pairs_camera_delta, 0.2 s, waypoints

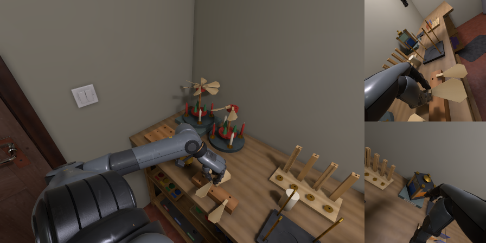R 554 263 190, 0 81 59, 81 -35 48, 96, tips 17 -13 122, 29 106 123, 6 107 125, -18 107 121. L 120 224 634, 8 79 61, -95 -14 29, 0, tips 16 -34 124, 24 -54 125, 6 -44 69, -13 -40 61. Base. Head 54 36. Camera 1474, 0 -81 -59

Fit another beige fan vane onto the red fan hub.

R: position x=+0 y=+0 z=+0 thumb thumb_x=+0 thumb_y=+0 thumb_z=+0 | L: position x=+11 y=-41 z=-3 rotation rx=-0.5 ry=-6.5 rz=-4.7 thumb thumb_x=+3 thumb_y=-10 thumb_z=-3 index index_x=-1 index_y=+10 index_z=-4 middle middle_x=+0 middle_y=+0 middle_z=-2 ring ring_x=+0 ring_y=+0 ring_z=-2 | base forward=+0 left=+0 turn_left=+0.0 | head pan=-0.1 tilt=+0.0
